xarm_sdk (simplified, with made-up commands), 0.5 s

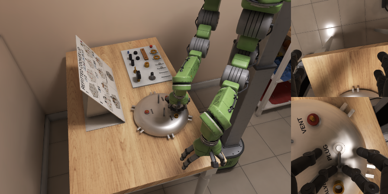R 353 178 840, -7 -31 -95, -97 22 0, 59, tips 18 -37 147, 18 37 146, -18 12 148, -18 -12 148. L 356 552 938, 0 -1 -100, 100 -8 0, 126, tips 18 74 147, 18 -74 147, -18 -74 147, -18 74 147. Base. Camera 613 937 1730, -8 -69 -72, -99 15 -3
right.set_servo_cartesian([353.1, 177.6, 839.5, -179.8, -18.5, -103.1])
right.set_gripper_position(395)
right.move_thumb(18.4, -37.3, 146.9)
right.move_index(18.4, 37.3, 146.3)
right.move_middle(-18.4, 11.7, 147.9)
right.move_ring(-18.4, -11.6, 147.8)
left.set_servo_cartesian([356.0, 552.2, 938.1, -179.9, 0.4, 85.2])
left.set_gripper_position(850)
left.move_thumb(18.4, 74.0, 146.6)
left.move_index(18.4, -74.1, 146.5)
left.move_middle(-18.4, -74.1, 146.5)
left.move_ring(-18.4, 74.1, 146.5)
base.move(0.0, 0.0, 0.0)

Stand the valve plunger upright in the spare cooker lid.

right.set_servo_cartesian([353.0, 177.4, 838.0, -179.8, -18.4, -103.0])
right.set_gripper_position(397)
right.move_index(18.4, 37.0, 146.4)
right.move_middle(-18.4, -3.7, 141.1)
right.move_ring(-18.4, 4.2, 140.9)
left.set_servo_cartesian([355.8, 552.1, 938.1, -179.9, 0.4, 85.2])
base.move(0.0, -0.1, 0.0)
